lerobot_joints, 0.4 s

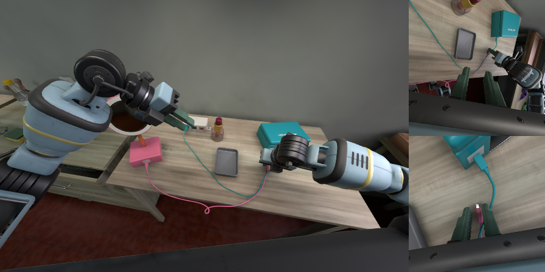R joints 75 60 -69 122 -135 85 83, 463 -306 31, 34 -14 -93, -39 -92 0, 20. L joints 89 26 -45 110 -96 87 60, 477 20 275, 10 -65 -75, -25 -75 62, 26. Torso joints 427. Base. Head -5 47. Camera 182 -7 536, 68 -6 -73, -9 -100 0
{"right_j1.pos": 74.7, "right_j2.pos": 59.7, "right_j3.pos": -69.0, "right_j4.pos": 122.1, "right_j5.pos": -134.9, "right_j6.pos": 85.4, "right_j7.pos": 83.4, "right_grip.pos": 18, "left_j1.pos": 89.3, "left_j2.pos": 26.3, "left_j3.pos": -44.9, "left_j4.pos": 110.4, "left_j5.pos": -96.2, "left_j6.pos": 86.6, "left_j7.pos": 60.5, "left_grip.pos": 24, "t1.pos": 427.2, "forward.pos": 0.0, "left.pos": 0.0, "turn_left.pos": 0.0, "pan.pos": -5.0, "tilt.pos": 46.9}

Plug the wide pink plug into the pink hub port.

{"right_j1.pos": 73.4, "right_j2.pos": 58.7, "right_j3.pos": -69.7, "right_j4.pos": 119.3, "right_j5.pos": -136.6, "right_j6.pos": 83.0, "right_j7.pos": 82.6, "right_grip.pos": 18, "left_j1.pos": 89.3, "left_j2.pos": 26.2, "left_j3.pos": -45.0, "left_j4.pos": 110.1, "left_j5.pos": -96.2, "left_j6.pos": 86.6, "left_j7.pos": 60.4, "left_grip.pos": 24, "t1.pos": 427.2, "forward.pos": 0.0, "left.pos": 0.0, "turn_left.pos": 0.0, "pan.pos": -5.1, "tilt.pos": 46.9}
